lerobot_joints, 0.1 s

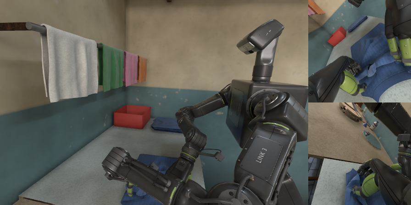R joints 61 -7 -95 97 -148 63 -131, 299 241 44, 3 6 -100, 47 88 7, 41, tips 15 19 124, 21 74 126, 4 74 125, -13 75 122, -27 77 109. L joints 44 52 -48 85 101 -70 -66, 474 239 48, 1 -9 -100, -14 99 -9, 41, tips 15 -19 124, 21 -74 125, 4 -75 125, -12 -75 121, -28 -77 109. Torso joints 464. Base. Camera 288 712 487, 23 -95 -21, -97 -25 4
{"right_j1.pos": 61.2, "right_j2.pos": -7.4, "right_j3.pos": -95.1, "right_j4.pos": 96.8, "right_j5.pos": -148.5, "right_j6.pos": 63.4, "right_j7.pos": -130.8, "right_grip.pos": 42, "right_thumb_x.pos": 15.2, "right_thumb_y.pos": 18.7, "right_thumb_z.pos": 124.2, "right_index_x.pos": 21.2, "right_index_y.pos": 74.4, "right_index_z.pos": 125.6, "right_middle_x.pos": 4.2, "right_middle_y.pos": 74.3, "right_middle_z.pos": 125.2, "right_ring_x.pos": -12.7, "right_ring_y.pos": 74.9, "right_ring_z.pos": 121.6, "right_little_x.pos": -27.3, "right_little_y.pos": 76.6, "right_little_z.pos": 109.1, "left_j1.pos": 43.9, "left_j2.pos": 51.6, "left_j3.pos": -48.0, "left_j4.pos": 85.1, "left_j5.pos": 101.1, "left_j6.pos": -70.0, "left_j7.pos": -65.5, "left_grip.pos": 42, "left_thumb_x.pos": 15.2, "left_thumb_y.pos": -18.9, "left_thumb_z.pos": 124.2, "left_index_x.pos": 21.2, "left_index_y.pos": -74.3, "left_index_z.pos": 125.5, "left_middle_x.pos": 4.1, "left_middle_y.pos": -74.8, "left_middle_z.pos": 125.3, "left_ring_x.pos": -12.3, "left_ring_y.pos": -75.0, "left_ring_z.pos": 121.2, "left_little_x.pos": -27.6, "left_little_y.pos": -76.7, "left_little_z.pos": 109.1, "t1.pos": 464.2, "forward.pos": 0.0, "left.pos": 0.0, "turn_left.pos": 0.0}

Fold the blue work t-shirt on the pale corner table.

{"right_j1.pos": 60.9, "right_j2.pos": -7.5, "right_j3.pos": -95.2, "right_j4.pos": 96.7, "right_j5.pos": -149.4, "right_j6.pos": 63.1, "right_j7.pos": -130.5, "right_grip.pos": 42, "right_thumb_x.pos": 15.2, "right_thumb_y.pos": 18.9, "right_thumb_z.pos": 124.3, "right_index_x.pos": 21.2, "right_index_y.pos": 74.3, "right_index_z.pos": 125.6, "right_middle_x.pos": 4.1, "right_middle_y.pos": 75.1, "right_middle_z.pos": 124.9, "right_ring_x.pos": -12.7, "right_ring_y.pos": 75.0, "right_ring_z.pos": 121.6, "right_little_x.pos": -27.3, "right_little_y.pos": 76.7, "right_little_z.pos": 109.1, "left_j1.pos": 44.0, "left_j2.pos": 51.7, "left_j3.pos": -48.1, "left_j4.pos": 85.1, "left_j5.pos": 100.8, "left_j6.pos": -70.2, "left_j7.pos": -65.4, "left_grip.pos": 43, "left_thumb_x.pos": 15.3, "left_thumb_y.pos": -18.4, "left_thumb_z.pos": 124.4, "left_index_x.pos": 21.3, "left_index_y.pos": -74.3, "left_index_z.pos": 125.8, "left_middle_x.pos": 3.9, "left_middle_y.pos": -75.5, "left_middle_z.pos": 125.7, "left_ring_x.pos": -12.3, "left_ring_y.pos": -75.1, "left_ring_z.pos": 121.2, "left_little_x.pos": -27.5, "left_little_y.pos": -76.8, "left_little_z.pos": 109.1, "t1.pos": 464.2, "forward.pos": 0.0, "left.pos": 0.0, "turn_left.pos": 0.0}
